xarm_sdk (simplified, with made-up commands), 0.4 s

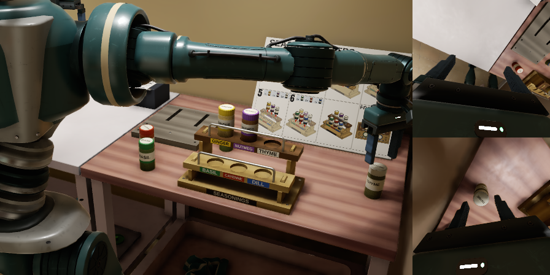R 278 -745 933, 0 -1 -100, -55 84 -1, 58. L 484 111 1119, 0 0 -100, 0 -100 0, 110. Base. Camera -719 -487 1446, 88 14 -45, 16 -99 2
right.set_servo_cartesian([278.5, -745.1, 933.1, -179.6, -0.4, -146.7])
right.set_gripper_position(447)
left.set_servo_cartesian([483.9, 111.3, 1119.1, 180.0, 0.0, 0.0])
left.set_gripper_position(850)
base.move(0.0, 0.0, 0.0)

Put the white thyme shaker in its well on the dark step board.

right.set_servo_cartesian([281.0, -745.0, 895.5, -179.6, 0.2, -149.2])
left.set_servo_cartesian([484.0, 111.1, 1119.1, 180.0, 0.0, 0.0])
base.move(-0.2, 0.0, 0.0)
